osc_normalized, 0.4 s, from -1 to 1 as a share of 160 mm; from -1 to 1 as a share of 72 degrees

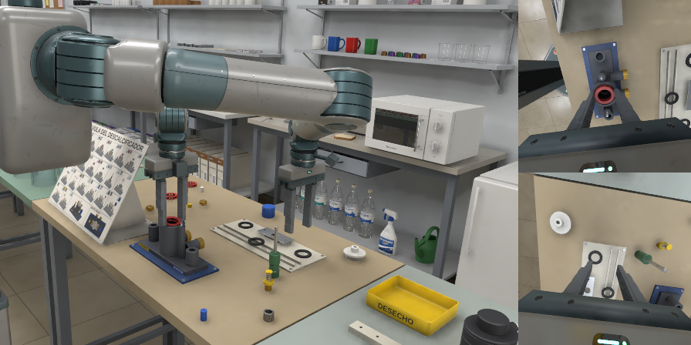R 617 -237 101, 0 0 -100, -100 0 0, 58. L 361 -33 115, 0 0 -100, 100 0 0, 46. Base. Camera -276 -1027 590, 66 70 -28, 74 -67 5

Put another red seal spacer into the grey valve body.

[0.000, 0.000, 0.000, 0.000, 0.000, 0.000, 0.10, -0.002, 0.000, 0.000, 0.000, 0.000, 0.000, 0.04, 0.000, 0.000, 0.000]
